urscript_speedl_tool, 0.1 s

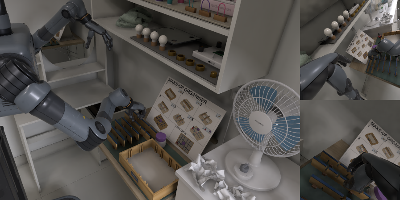R -29 798 1063, 5 100 5, 81 -7 58, 24, tips 17 26 124, 25 67 125, 6 67 125, -13 40 67. L -245 455 1214, 0 100 0, -100 0 0, 96, tips 17 13 122, 29 -106 123, 6 -107 125, -18 -107 121. Base. Camera 1669, 3 54 84, 100 -6 0

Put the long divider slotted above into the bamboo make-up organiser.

speedl(in_tool([-0.003, 0.003, 0.022, -0.03, -0.03, 0.00]), a=5) # right
rq_move(195) # right
set_thumb([-0.001, 0.033, -0.002]) # right
set_index([-0.004, -0.031, 0.000]) # right
set_middle([0.000, -0.026, 0.000]) # right
set_ring([0.000, 0.000, 0.000]) # right
speedl(in_tool([0.000, 0.000, 0.000, 0.00, 0.00, 0.00]), a=5) # left
rq_move(0) # left
set_thumb([0.000, 0.000, 0.000]) # left
set_index([0.000, 0.000, 0.000]) # left
set_middle([0.000, 0.000, 0.000]) # left
set_ring([0.000, 0.000, 0.000]) # left
set_base([0.000, 0.000, 0.00])
